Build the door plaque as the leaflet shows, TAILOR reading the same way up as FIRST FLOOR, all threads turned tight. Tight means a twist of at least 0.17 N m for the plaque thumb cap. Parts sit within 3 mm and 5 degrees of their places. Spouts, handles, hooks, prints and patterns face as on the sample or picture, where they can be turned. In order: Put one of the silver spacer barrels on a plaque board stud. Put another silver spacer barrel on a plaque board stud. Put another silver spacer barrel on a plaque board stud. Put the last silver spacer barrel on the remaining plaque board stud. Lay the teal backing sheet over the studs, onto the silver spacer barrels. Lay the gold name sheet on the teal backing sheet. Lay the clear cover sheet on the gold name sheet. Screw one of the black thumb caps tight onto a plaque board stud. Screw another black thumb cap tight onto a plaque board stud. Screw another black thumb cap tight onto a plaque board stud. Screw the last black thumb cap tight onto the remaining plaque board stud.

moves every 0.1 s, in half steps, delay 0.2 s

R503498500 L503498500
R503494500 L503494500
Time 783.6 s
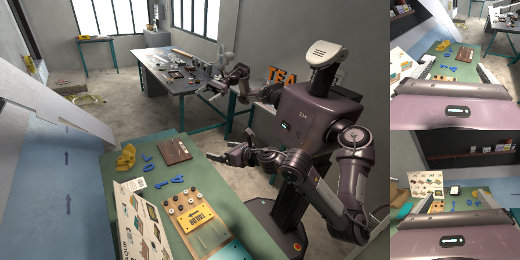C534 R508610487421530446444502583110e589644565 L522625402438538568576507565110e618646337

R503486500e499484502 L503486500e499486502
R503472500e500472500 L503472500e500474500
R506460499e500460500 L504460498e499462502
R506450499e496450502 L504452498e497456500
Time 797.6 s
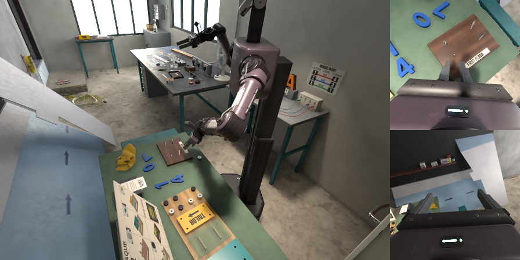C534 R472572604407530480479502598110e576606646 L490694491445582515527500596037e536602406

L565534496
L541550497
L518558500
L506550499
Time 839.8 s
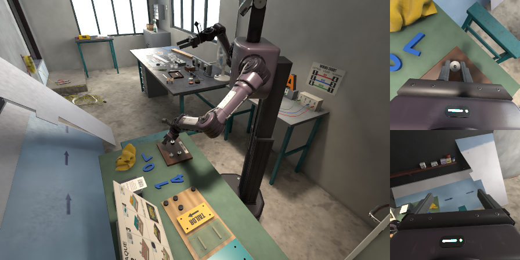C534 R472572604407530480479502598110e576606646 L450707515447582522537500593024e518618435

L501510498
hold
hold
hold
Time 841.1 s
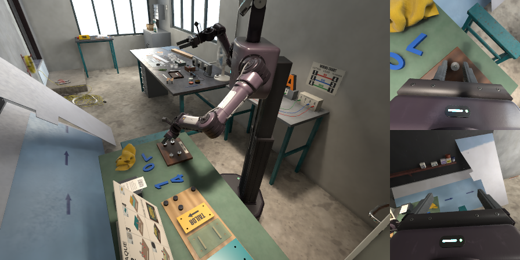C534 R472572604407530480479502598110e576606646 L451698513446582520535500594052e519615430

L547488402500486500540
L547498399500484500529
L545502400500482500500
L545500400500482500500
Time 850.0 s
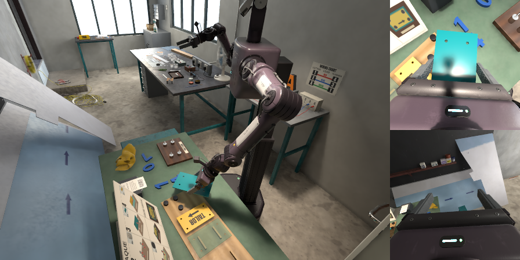C534 R472572603407530480479502598110e576606646 L495694423447582521537501593105e565572392

L463496602500530500500
L463496602500532500500
L463498602500532500500
L463498602500532500500e446548518
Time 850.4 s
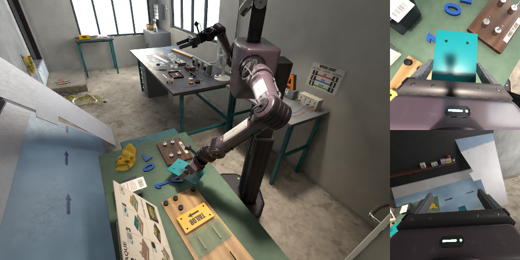C534 R472572603407530480479502598110e576606646 L486694446453582533558500581105e558581394

L463496602500532500500
L462496600500530500500
L465498600500530500500
L465498600500530500500
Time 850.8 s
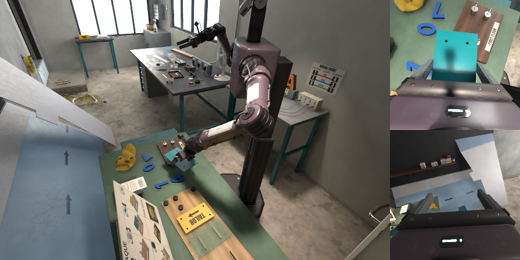C534 R472572603407530480479502598110e576606646 L477694468463582543576500565105e546592398

L465498600500526500500
L464498597500520500500
L466508589500512500500
L470520574502506501500
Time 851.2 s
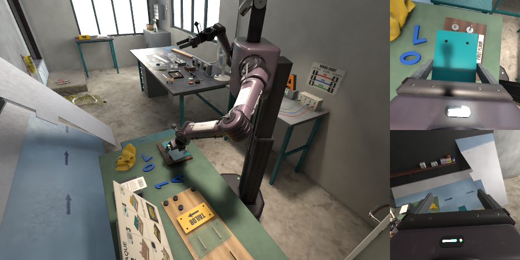C534 R472572603407530480479502598110e576606646 L469694491473582550588500548105e532602409

L483530546
L494530521
L500520503
L503506500500500500500
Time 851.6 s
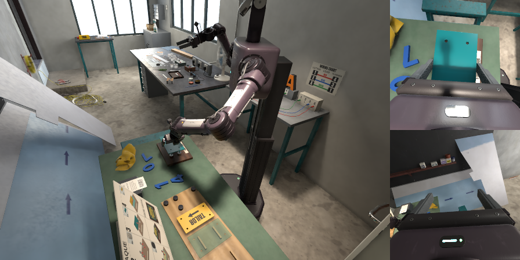C534 R472572604407530480479502598110e576606646 L463699505475582552590500544105e525608418

hold
hold
hold
hold
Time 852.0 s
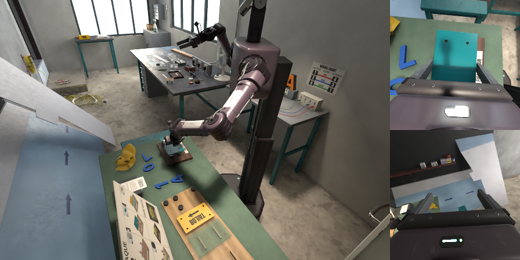C534 R472572603407530480479502598110e576606646 L463701505475582552590500544105e524609418

hold
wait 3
L503498497
hold
L503498497
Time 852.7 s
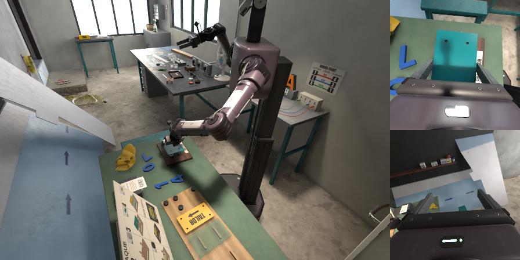C534 R472572604407530480479502598110e576606646 L463701505475582552590500544105e524609418

hold
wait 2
L504504498
L506508499
L507508501
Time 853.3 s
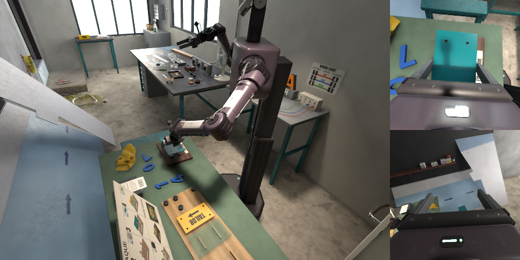C534 R472572604407530480479502598110e576606646 L463701504475582552590500544105e525609418

L504504501
L503502500
L501502498
L501502498
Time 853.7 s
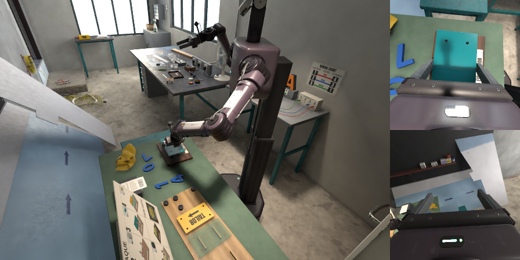C534 R472572604407530480479502598110e576606646 L464703505475582552590500544105e525610419

L501506498502502501500
L501508498
hold
L503500497
hold
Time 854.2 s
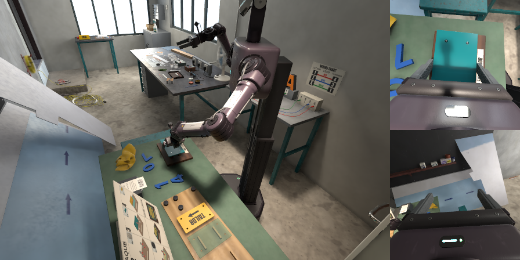C534 R472572604407530480479502598110e576606646 L464705505475582552590500543105e525610419

hold
hold
hold
L503506497
L504512498
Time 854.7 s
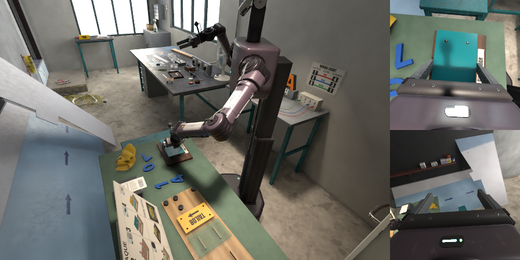C534 R472572604407530480479502598110e576606646 L464705505475581552590500543105e525610419

L504516498
L501514498499500502510
L501508498
L501500498500500500500
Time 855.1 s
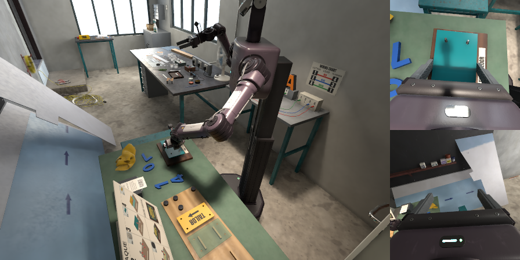C534 R472572604407530480479502598110e576606646 L464708505475582552590501543105e525612421

hold
hold
hold
hold
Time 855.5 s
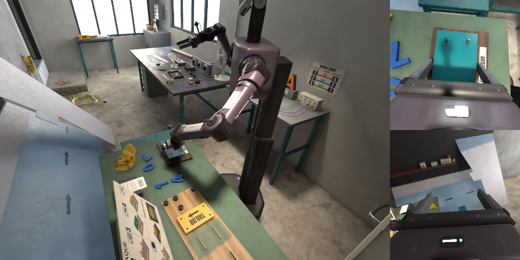C534 R472572604407530480479502598110e576606646 L464708505475582552590501543110e525612421

hold
L501482498500498500500
L503460497500496500485
L505438484500488500500
L509428466500478500500e521462455
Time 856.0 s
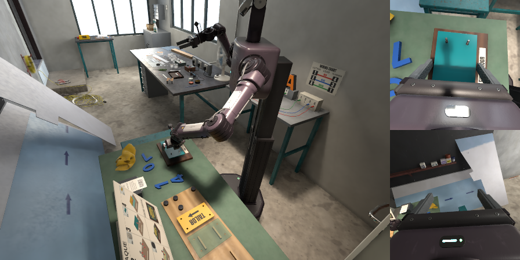C534 R472572604407530480479502598110e576606646 L464704505474582552590501544110e525610419

L516448443500470500500
L521478427500466500500
L524496417501464498500
L523498415500464500500
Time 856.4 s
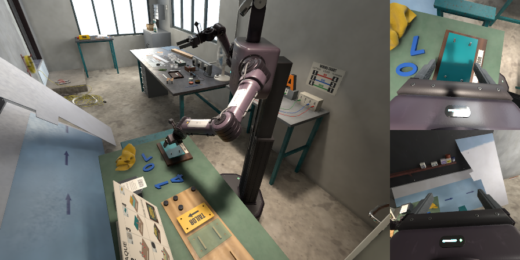C534 R472572604407530480479502598110e576606646 L467694494464582545578501562095e533603408

L524500414500464500500
L526500415500464500500
L524500417500464500500
L524500417502464501500
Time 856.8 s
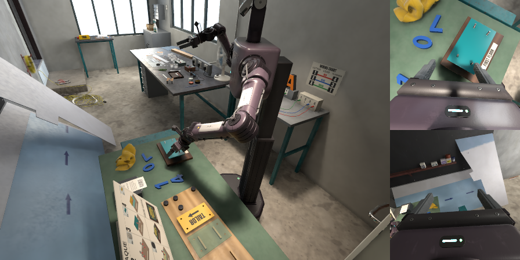C534 R472572603407530480479502598110e576606646 L472694475453582533558500581095e545596400

L526500415500464500500
L526500415500464500500
L526500415500464500500
L527502416500464500500
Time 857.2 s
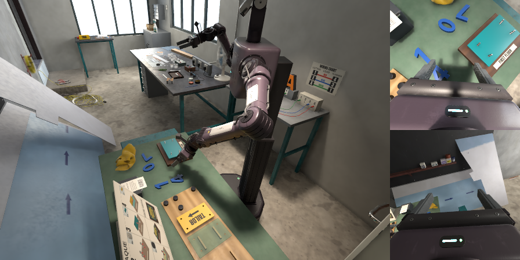C534 R472572603407530480479502598110e576606646 L477693456446582519534500594095e553589396

L527500416499464502500
L527498416500464500500
L528498415500464500500
L527500413500464500500
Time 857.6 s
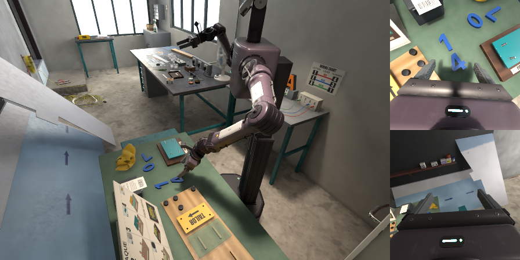C534 R472572603407530480479502598110e576606646 L483694438443582504507500600095e559582394

L528500415500464500500
L528500415498464499500
L530500416498464499500
L530498416500464500500
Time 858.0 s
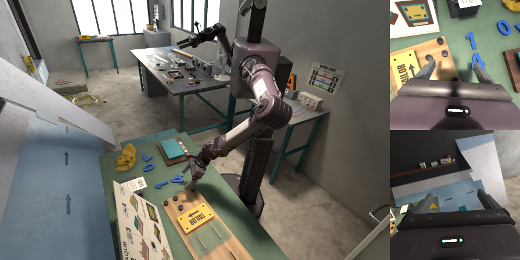C534 R472572603407530480479502598110e576606646 L489694419444582488479500598095e562576393

L531500414500464500500
L531500412500464500500
L532508410500472500500
L531518414500482500500
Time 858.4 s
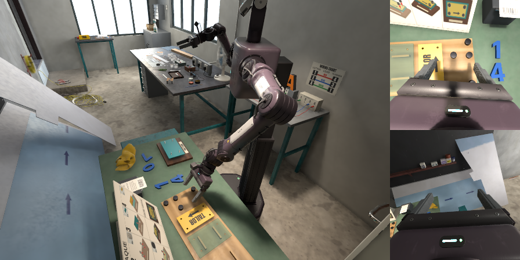C534 R472572603407530480479502598110e576606646 L495694400449582474453499588095e564572392

L522540438498490499500
L512558466
L507558488
L504544498499500502500
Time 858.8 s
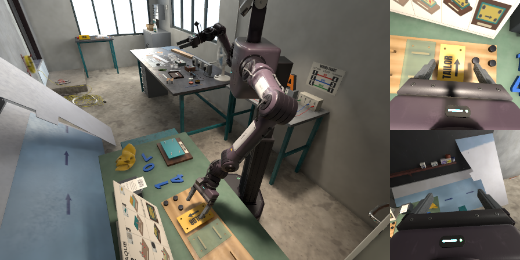C534 R472572603407530480479502598110e576606646 L499702386452582469445500584095e563576393

L500522503
hold
L504498501
hold
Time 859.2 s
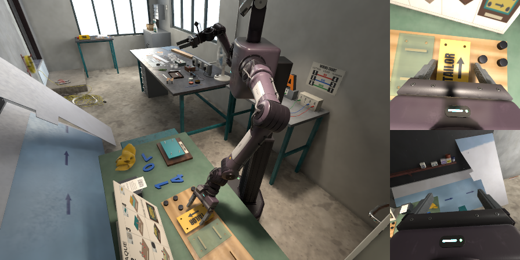C534 R472572603407530480479502598110e576606646 L500709385452582469445500584095e561581393

hold
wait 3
L500498503
hold
hold
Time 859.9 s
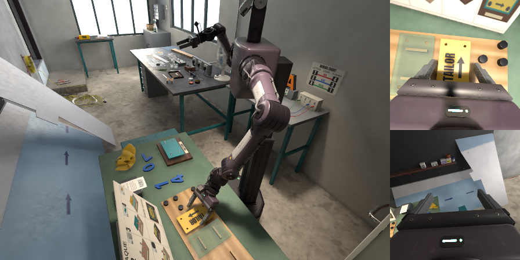C534 R472572603407530480479502598110e576606646 L500709385452582469445500584095e562581393

hold
L501500498
L501502496
L501506496500502500500
L503510500
L502512501
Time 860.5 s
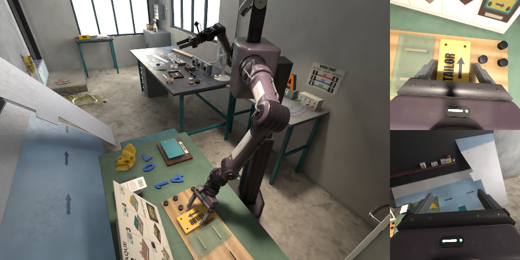C534 R472572603407530480479502598110e576606646 L500709385452582469445500584095e561582393

L502512501
L502508501
hold
hold
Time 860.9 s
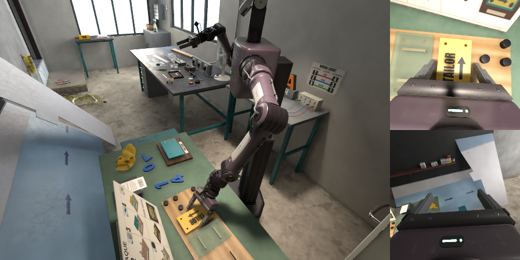C534 R472572603407530480479502598110e576606646 L500712385452582469446500584095e561584394

L502498501500500500480
hold
hold
hold
hold
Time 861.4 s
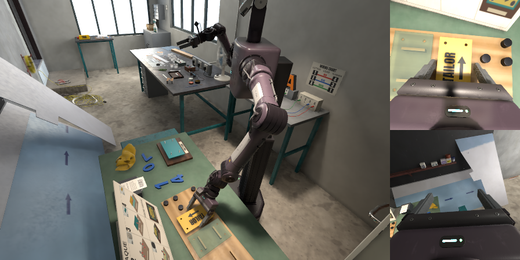C534 R472572603407530480479502598110e576606646 L500712385452582469446500584086e561584394

L503498500
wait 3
L502478501
L500456503500504500500
L498430509500514500500
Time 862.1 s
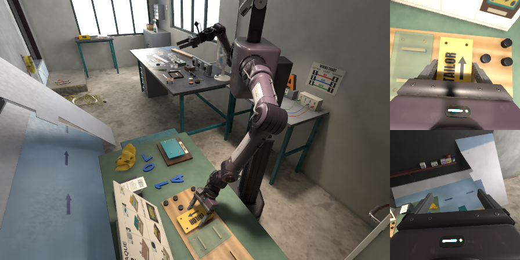C534 R472572603407530480479502598110e576606646 L500711385452582469446500584085e561583394

L495416522500522500500
L485432547500530500500
L477462572502536501500
L472482585500538503500
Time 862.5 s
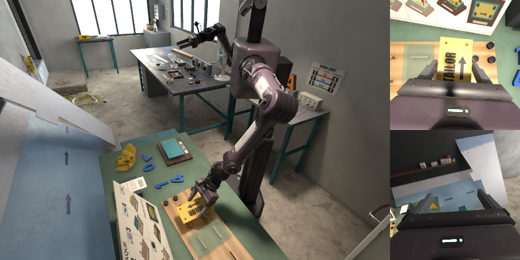C534 R472572603407530480479502598110e576606646 L498696390448582477460500592085e565570392

L472494588499536502500
L472500591500536500500
L472498591500536500500
L475498591500538500500
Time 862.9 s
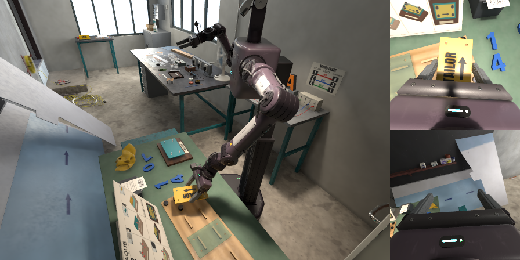C534 R472572603407530480479502598110e576606646 L491694409443582492487500599085e564571392

L475498591500538500500
L476498592503536500500
L476498589502536501500
L475498588500536500500
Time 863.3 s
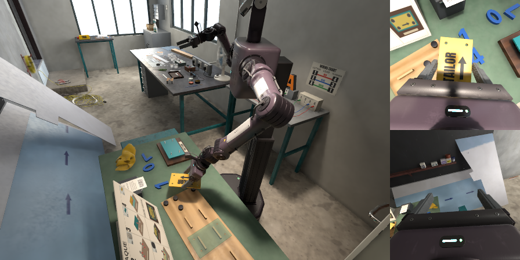C534 R472572603407530480479502598110e576606646 L485694429443582509515500599085e562577393

L476498589500536500500e471532507
L476498589500538500500e467532509
L475496588500538500500
L479500589501536498500
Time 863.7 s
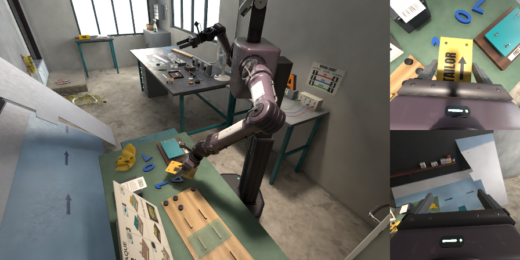C534 R472572603407530480479502598110e576606646 L479694448448582524542500591085e556584394

L477498588500536500500
L479498589500536500500
L477498588500536500500
L477498588500536500500
